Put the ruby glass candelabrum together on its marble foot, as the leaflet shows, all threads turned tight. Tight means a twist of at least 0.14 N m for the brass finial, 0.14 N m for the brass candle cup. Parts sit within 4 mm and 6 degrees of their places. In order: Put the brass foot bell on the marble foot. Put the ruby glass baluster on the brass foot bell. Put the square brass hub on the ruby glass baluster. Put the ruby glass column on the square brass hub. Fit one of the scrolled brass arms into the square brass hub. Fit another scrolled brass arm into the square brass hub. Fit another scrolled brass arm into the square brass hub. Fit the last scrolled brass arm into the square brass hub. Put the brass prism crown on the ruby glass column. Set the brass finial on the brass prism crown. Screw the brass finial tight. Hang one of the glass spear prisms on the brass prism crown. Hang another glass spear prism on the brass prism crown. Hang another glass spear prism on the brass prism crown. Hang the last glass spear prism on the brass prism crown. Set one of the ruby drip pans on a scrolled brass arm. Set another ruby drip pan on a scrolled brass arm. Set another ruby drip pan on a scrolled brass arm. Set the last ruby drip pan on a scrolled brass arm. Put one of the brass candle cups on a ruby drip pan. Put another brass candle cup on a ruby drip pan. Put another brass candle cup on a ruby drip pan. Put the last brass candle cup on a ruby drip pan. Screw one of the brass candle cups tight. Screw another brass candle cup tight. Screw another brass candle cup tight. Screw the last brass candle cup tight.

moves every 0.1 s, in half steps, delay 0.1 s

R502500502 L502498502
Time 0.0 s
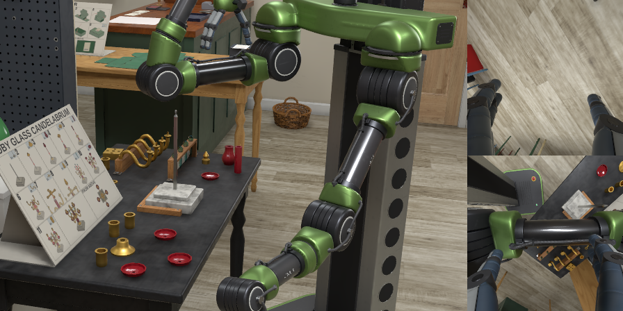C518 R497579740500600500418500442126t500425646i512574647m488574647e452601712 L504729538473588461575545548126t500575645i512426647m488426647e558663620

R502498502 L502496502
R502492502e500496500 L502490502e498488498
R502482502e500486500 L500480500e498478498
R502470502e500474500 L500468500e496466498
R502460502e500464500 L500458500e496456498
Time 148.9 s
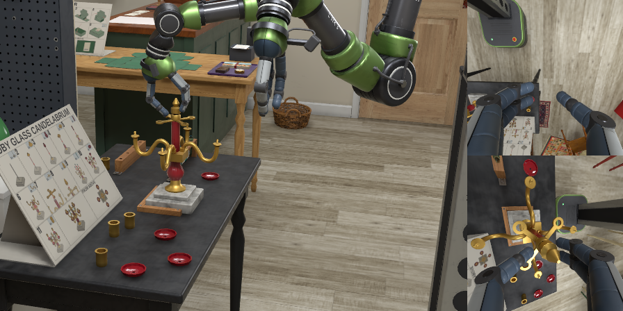C518 R462618702536593500593465493034t500474646i512525646m488525647e541536712 L514576554499600503470503405034t500526646i512475646m488475647e578573605

hold
hold
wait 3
R507498503
R509496502
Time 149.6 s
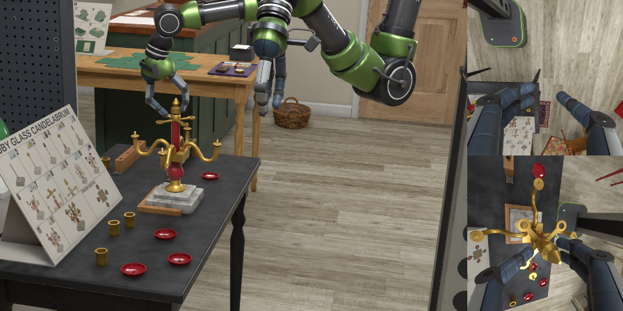C518 R462618702536593501593465497034t500474646i512525646m488525647e541536712 L514576554499600503470503405034t500526646i512475646m488475647e578573605

hold
hold
hold
hold
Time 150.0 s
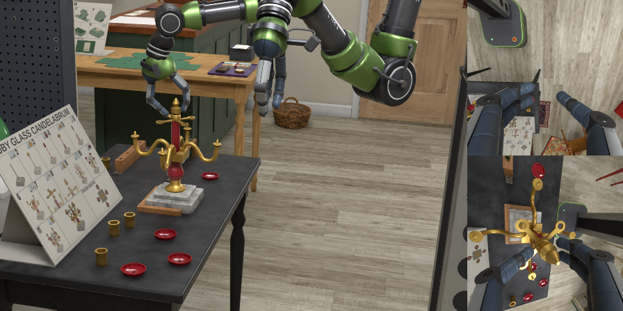C518 R462618702536593501593465497034t500474646i512525646m488525647e542537712 L514576554499600503470503405034t500526646i512475646m488475647e578573605

R503498503t500505500i500497501m500496500
Rt500511500i500489501m500488500
R505496505t500508500i500492501m500492500
R505496503t500504499i500497499m500496499
Rt500506497i500496497m500495497
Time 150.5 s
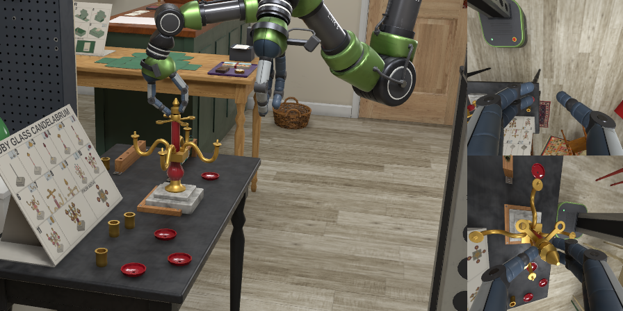C518 R463618702536593501593465497021t500481646i512519648m488519647e543537712 L514576554499600503470503405034t500526646i512475646m488475647e578573605

Rt500511495i500493496m500492496
Rt500510496m500493498
R503496503500504500500t500510497i500493498m500492498
R503496503500526502500t500509497
R505496505502556502500
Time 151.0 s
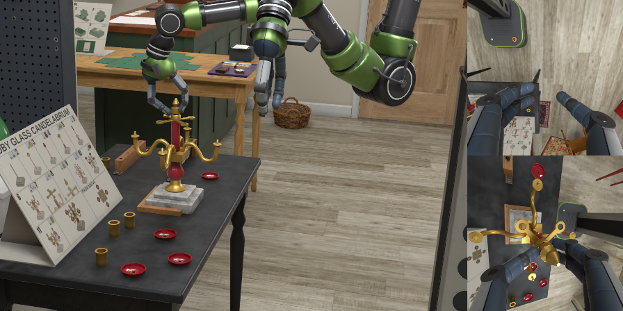C518 R462618702536593501593465496019t500483645i512519646m488519646e542537712 L514576554499600503470503405034t500526646i512475646m488475647e578573605

R506496507502594502500m500491497
R508496509505620503500
R508496509505638503500
R510496508507644503500
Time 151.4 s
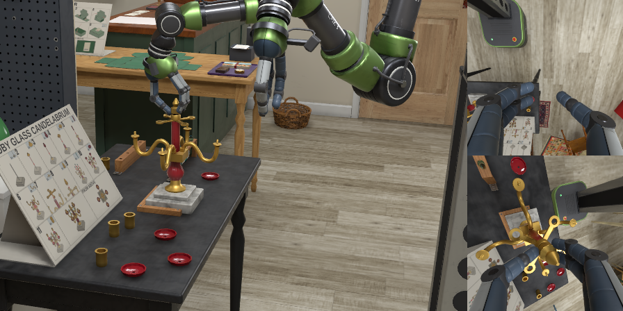C518 R463618703531594485579466449019t500483645i512518646m488518646e544539713 L514576554499600503470503405034t500526646i512475646m488475647e578573605

R510496506507648503500
R511496506507648503500
R511496504507648503500
R511496502507648503500
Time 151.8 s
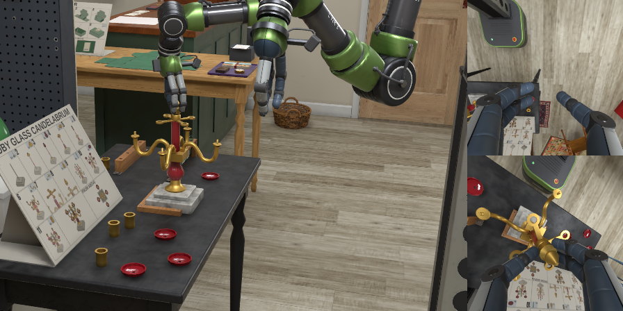C518 R464618703509595470515469406018t500483645i512518646m488518646e546542714 L514576554499600503470503405034t500526646i512475646m488475647e578573605

R510496500506648501500
R508496498506648501500
R507496496504648501500
R505496497504648501500
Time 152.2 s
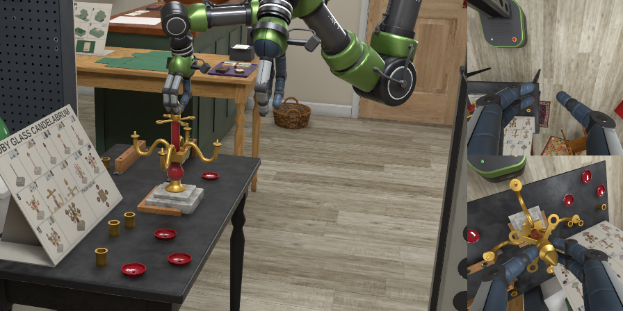C518 R464618703484596477440472425018t500482645i512518646m488518646e547543713 L514576554499600503470503405034t500526646i512475646m488475647e578573605

R505496495505648503500
R503496495505648503500
R501496494505648503500
R499496496504648501500m500494498
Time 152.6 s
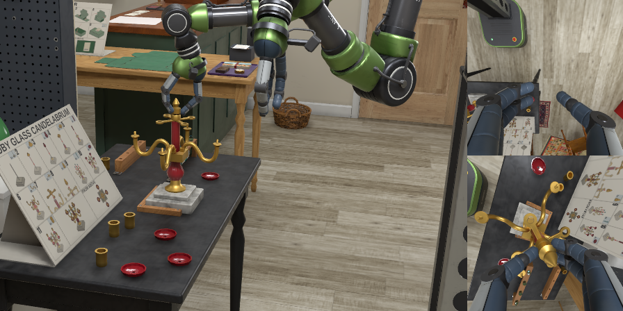C518 R465618702472596501404472494018t500482645i512517646m488517646e548544713 L514576554499600503470503405034t500526646i512475646m488475647e578573605

R499496496503648503500
R497496497503648503500
R495496497503648503500i500496499
R494496499503648503500
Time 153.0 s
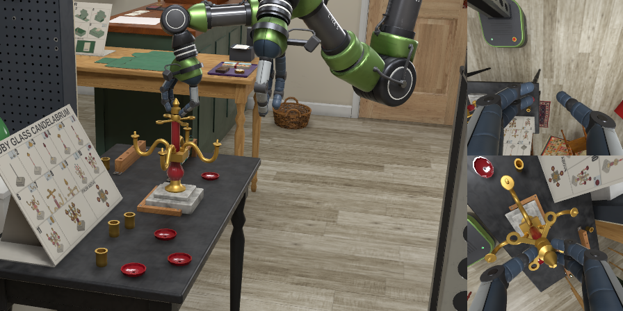C518 R464618701482595525431469566018t500481645i512517646m488517646e546542712 L514576554499600503470503405034t500526646i512475646m488475647e578573605

R494496501505648505500
R494496501505650505500
R493498504505650505500
R493498506506648507500
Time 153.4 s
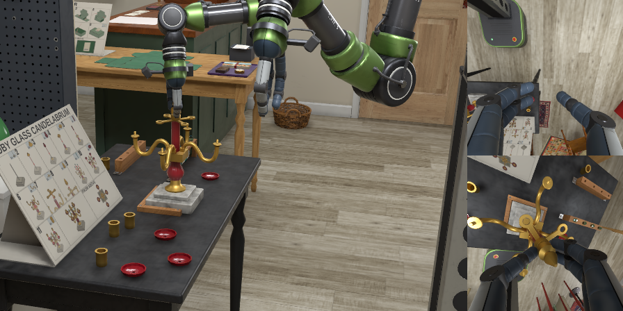C518 R464618701507594534504466594019t500481645i512517646m488517646e544539712 L514576554499600503470503405034t500526646i512475646m488475647e578573605

R493496508506648507500
R496496509506644507500
R498496509505628505500
R498498509505604505500
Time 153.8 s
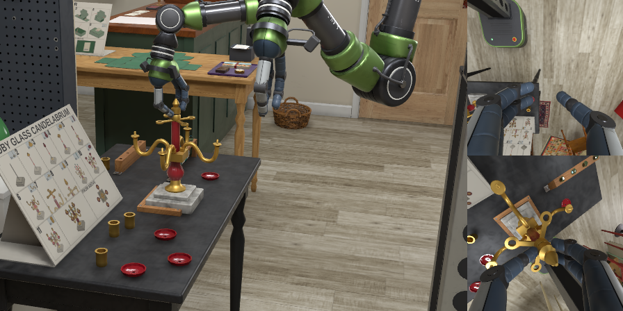C518 R463618701529593521572464559019t500481645i512517646m488517646e543538712 L514576554499600503470503405034t500526646i512475646m488475647e578573605

R499496506503568503500
hold
hold
R503496503
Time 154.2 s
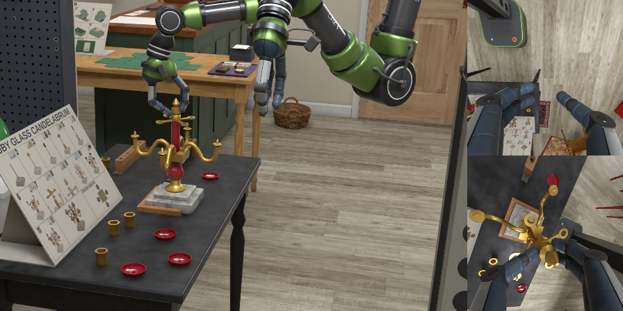C518 R463618702534593510589464527019t500482645i512518646m488518646e543538712 L514576554499600503470503405034t500526646i512475646m488475647e578573605

hold
hold
R503496503502502500500t500505498i500497499m500496499
R503496503502498500500t500499500i500499500m500499500
R504496501500474500500t500498500i500501500m500501500
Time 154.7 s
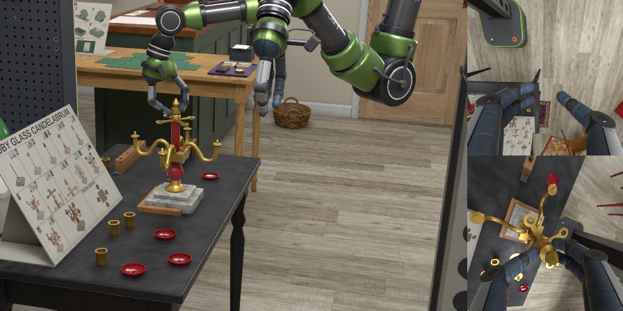C518 R463618702534593511590464526019t500482645i512518646m488518647e543537712 L514576554499600503470503405034t500526646i512475646m488475647e578573605

R506496501498442498500t500497500i500503500m500503500
R508496498496404499500t500497500i500504500m500504500
R509498496495376497500t500495500i500506500m500505500
R511498494493360497500t500495500m500504500
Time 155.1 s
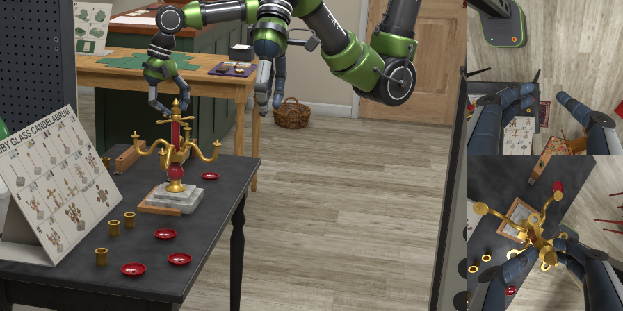C518 R463618702529593521575464555026t500478645i512521647m488522647e544538712 L514576554499600503470503405034t500526646i512475646m488475647e578573605

R511498496493354497500
R510498498493354497500
R510498500493354497500m500501500
R511498502493354495500t500500501
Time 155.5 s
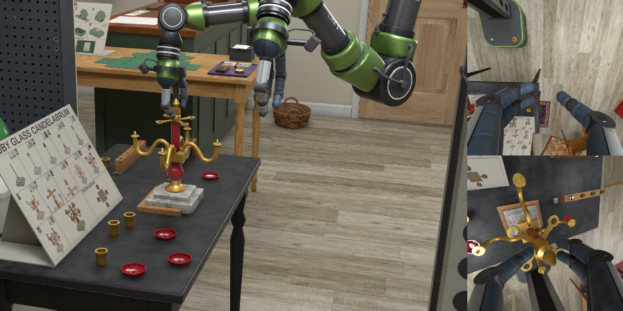C518 R464618701507594534510465593034t500474645i512525647m488525647e546541712 L514576554499600503470503405034t500526646i512475646m488475647e578573605

R511498504493354495500
R510498506493354495500
R510498506493354495500
R508498507493352495500
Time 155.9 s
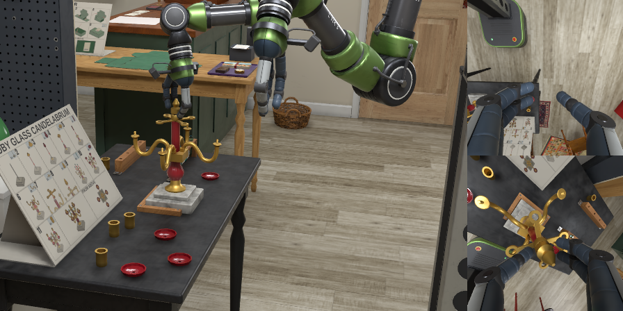C518 R464618702482595526436469570034t500474646i512525647m488525647e547543712 L514576554499600503470503405034t500526646i512475646m488475647e578573605

R508498509495352495500
R506498509495352497500
R504498509495354497500
R502498508495354497500
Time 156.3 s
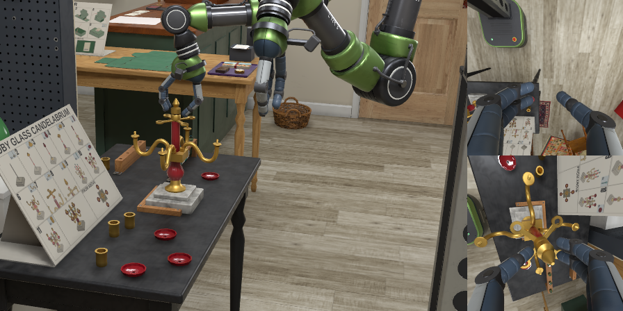C518 R464618702472596502404472500034t500474646i512525647m488525647e548544713 L514576554499600503470503405034t500526646i512475646m488475647e578573605

R502498508495354495500
R499498506495352495500
R499496506495352497500
R499498504495352497500
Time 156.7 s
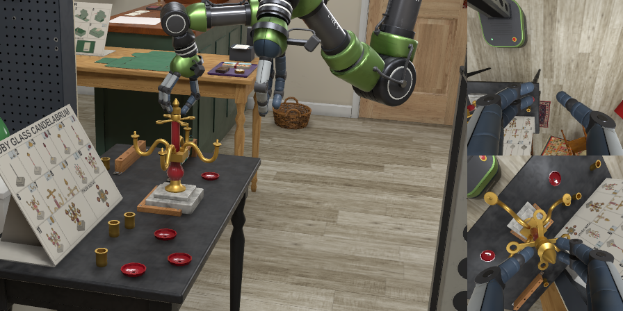C518 R464618703483596478435472429034t500474646i512525647m488525647e546542714 L514576554499600503470503405034t500526646i512475646m488475647e578573605

R499498504495356497500
R497498505496372499500
R499498504498396498500
R500498502498434500500
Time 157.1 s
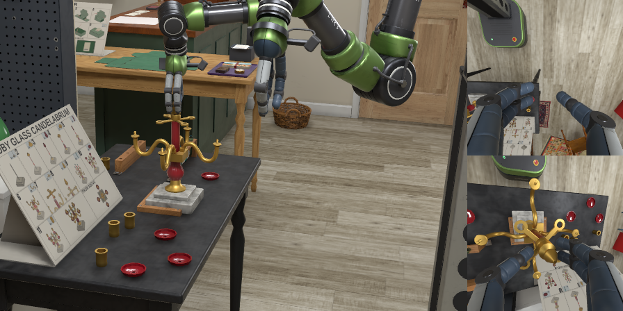C518 R463618703506595470504470405034t500474646i512525647m488525647e545540714 L514576554499600503470503405034t500526646i512475646m488475647e578573605

R502498502
hold
hold
hold
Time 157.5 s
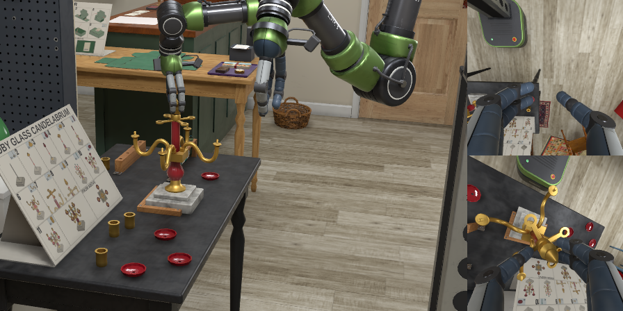C518 R463618703512595471524469408034t500474646i512525647m488525647e545540714 L514576554499600503470503405034t500526646i512475646m488475647e578573605

Rt500505500i500496500m500495500
R504498501500500500500t500511500i500488500m500488500
Rt500504498i500497499m500497499
Rt500503500i500498500m500497500
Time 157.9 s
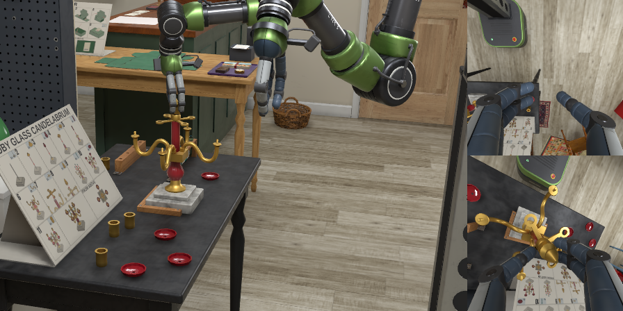C518 R463618703512595471524469408021t500481646i512520647m488519647e545540713 L514576554499600503470503405034t500526646i512475646m488475647e578573605

Rt500503499i500498499m500498499
R503498503t500507499i500494499m500494499
Rt500511497i500491498m500491498
Rt500511496i500490497m500490497
R505498503500504500500
R505498503500526502500i500490497
R507498503502556502500
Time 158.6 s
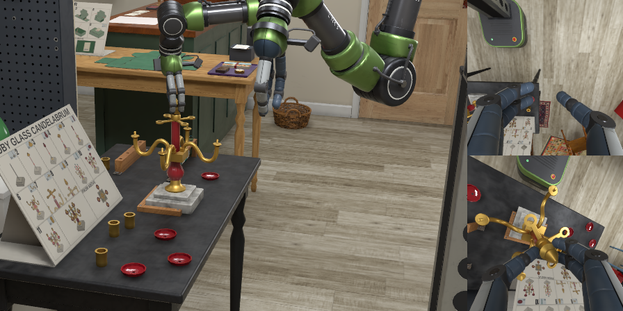C518 R463618703512595471523469408018t500483645i512519647m488518647e545540714 L514576554499600503470503405034t500526646i512475646m488475647e578573605

R511498502504594501500m500490497
R510496500504622501500
R510496498505638503500
R510498498505644503500
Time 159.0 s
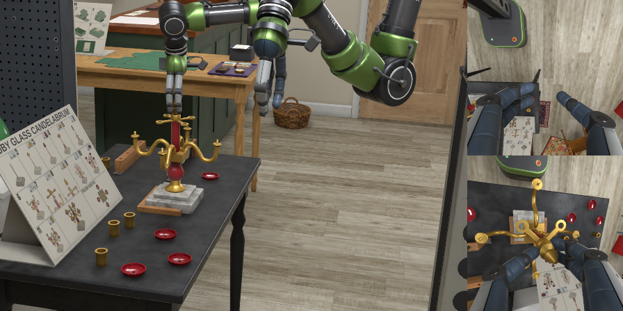C518 R464618703495596471473471408018t500483645i512518647m488518647e547542714 L514576554499600503470503405034t500526646i512475646m488475647e578573605

R509498496507646503500
R507498494506646501500
R505498495504648501500
R503498493505648503500
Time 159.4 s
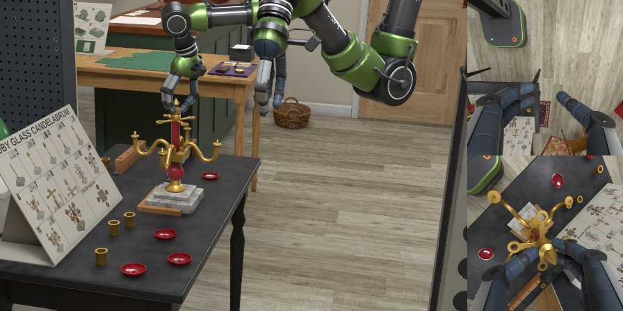C518 R465618702475596488414473456018t500482645i512517646m488517647e547543713 L514576554499600503470503405034t500526646i512475646m488475647e578573605

R503498493505648503500i500493498m500493497
R501498494505646503500
R499498494503648503500
R495498495503648503500
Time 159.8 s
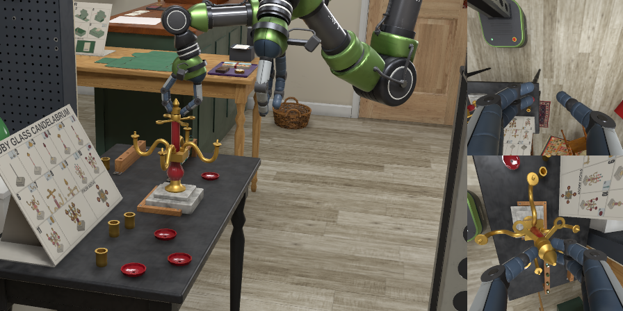C518 R465618702474596514410471533018t500482645i512517646m488517646e547543712 L514576554499600503470503405034t500526646i512475646m488475647e578573605

R495498497503648503500
R494498499505648505500
R492498502505648505500
R492498502505648505500
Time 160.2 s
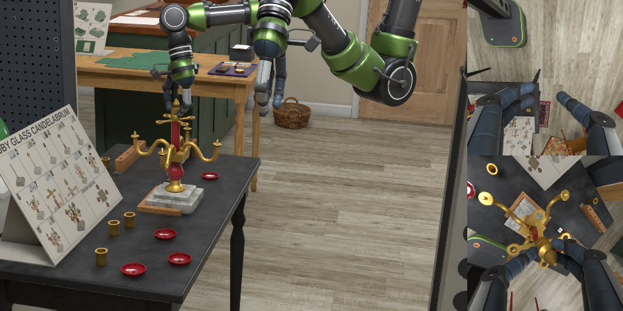C518 R464618701494594532465468588018t500482645i512517646m488517646e545541712 L514576554499600503470503405034t500526646i512475646m488475647e578573605

R491498504505648505500
R491498508505648505500
R494498509508648507500
R494498511508644507500
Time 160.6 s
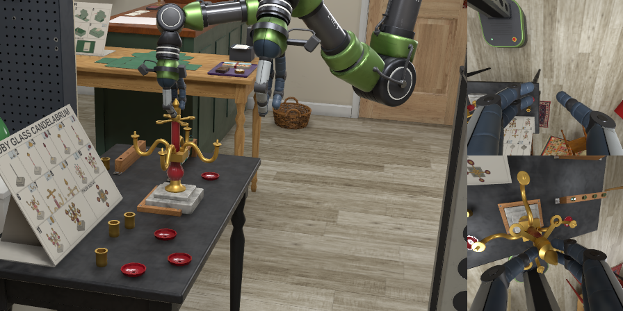C518 R463618701520593530542465583018t500482645i512517646m488517647e543538712 L514576554499600503470503405034t500526646i512475646m488475647e578573605

R496498511508628507500
R498498511505604505500
R500498508503566503500
R501496506502534502500
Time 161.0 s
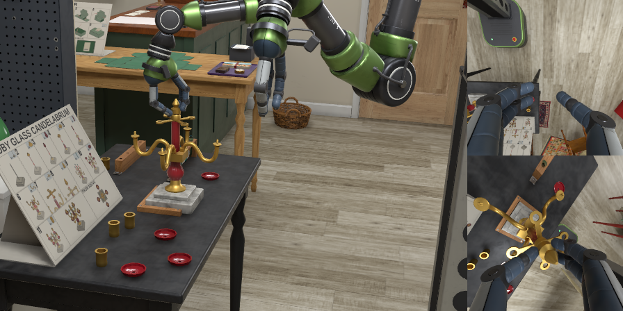C518 R463618701534593513586464535018t500482645i512517647m488518647e543538712 L514576554499600503470503405034t500526646i512475646m488475647e578573605

R501496506
hold
hold
hold
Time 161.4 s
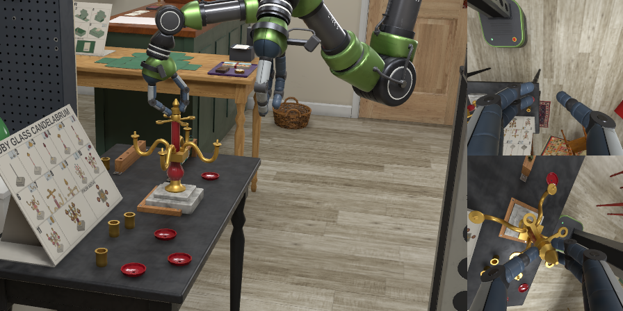C518 R463618701534593510590464526018t500483645i512518647m488518647e542537712 L514576554499600503470503405034t500526646i512475646m488475647e578573605

R503496505500500502500t500505499i500496499m500495499
R503496505500498502500t500499500i500499500m500499500
R503496503500474500500t500498500i500501500m500501500
R504498501500442498500t500497500i500503500m500503500
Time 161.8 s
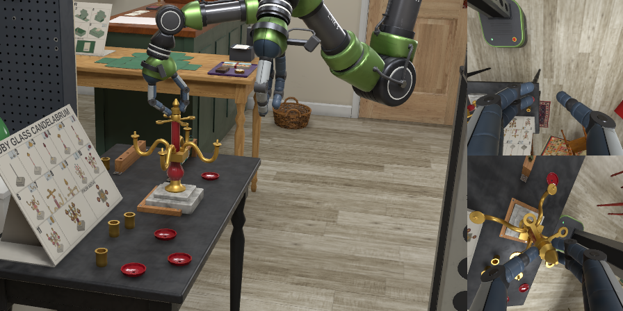C518 R463618702534594511589465528021t500481645i512518647m488519647e543538712 L514576554499600503470503405034t500526646i512475646m488475647e578573605

R506498499498404498500t500497500i500504500m500504500
R507498496495376497500t500494500i500506500m500506500
R509498496493360497500t500494500
R511498496493354497500t500496500
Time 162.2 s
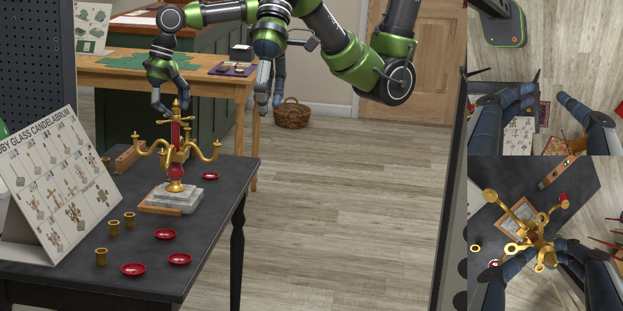C518 R463618702523593528555464575031t500475645i512523647m488524647e543538712 L514576554499600503470503405034t500526646i512475646m488475647e578573605

R512498497491354498500
R512498499493354497500
R511496502493354497500
R511498504493352495500
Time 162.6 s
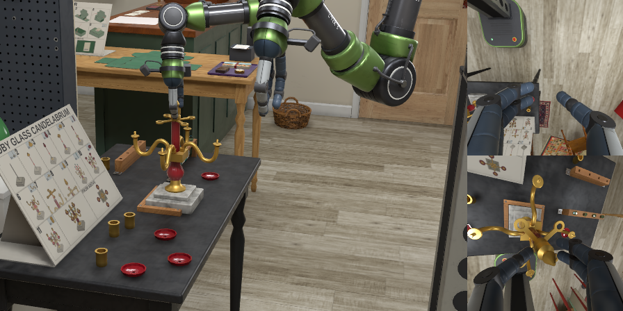C518 R464618701497594533480467592034t500474645i512525647m488526647e546542712 L514576554499600503470503405034t500526646i512475646m488475647e578573605

R510496506493352495500
R510498506493354495500
R508498509493354495500
R508498509495354495500
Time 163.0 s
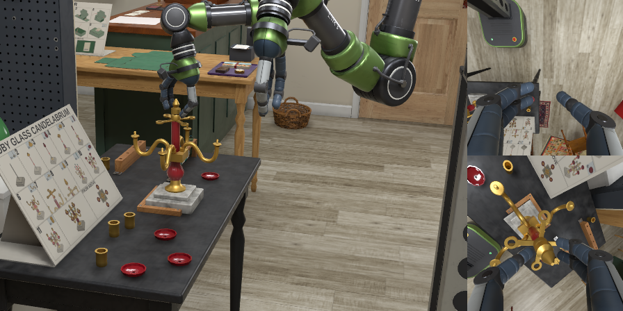C518 R464618702476595518417470547034t500474645i512525647m488526647e547543713 L514576554499600503470503405034t500526646i512475646m488475647e578573605

R506498509495354497500
R504498507495354497500
R502498508495354497500
R502498508495352495500
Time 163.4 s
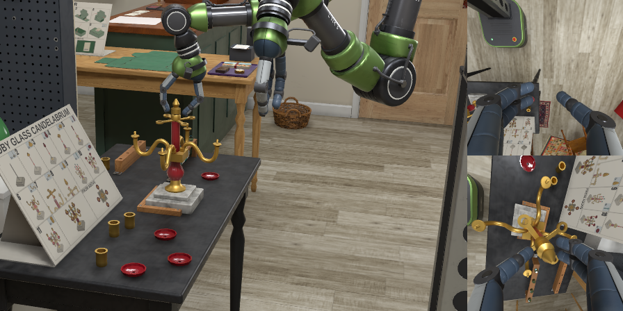C518 R464618703473596492409472471034t500474645i512525647m488526647e548544713 L514576554499600503470503405034t500526646i512475646m488475647e578573605

R500498508495352495500
R499498506495352497500
R499498504495352497500
R497498505496356499500
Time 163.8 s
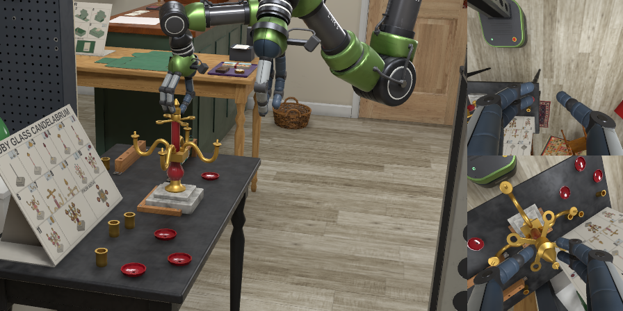C518 R464618703491596473460471413034t500474645i512525647m488526647e546542714 L514576554499600503470503405034t500526646i512475646m488475647e578573605

R497498505496372499500
R499498504498396498500
R500498502498434498500
R502498502500466500500
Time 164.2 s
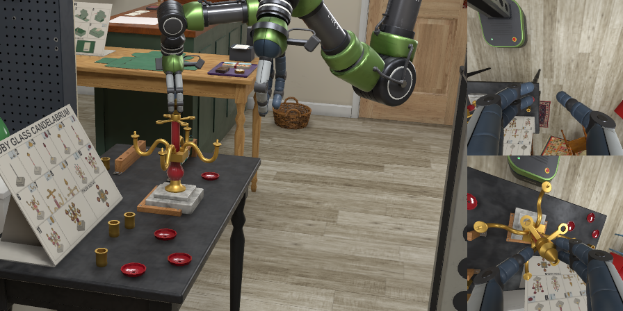C518 R463618703511595471519469407034t500474645i512525647m488526647e544540714 L514576554499600503470503405034t500526646i512475646m488475647e578573605

hold
hold
hold
Rt500503500i500495499m500495499
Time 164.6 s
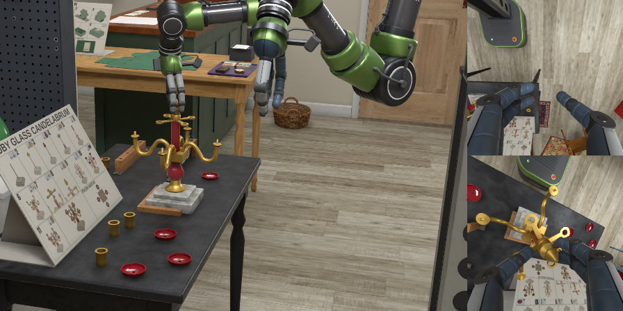C518 R463618703513595472524470408034t500474645i512525647m488526647e545540713 L514576554499600503470503405034t500526646i512475646m488475647e578573605

Rt500511500i500489499m500488499
Ri500492500
Rt500502499i500498499m500498499
Rt500501498i500497498m500498498
Rt500505496i500493497m500495497
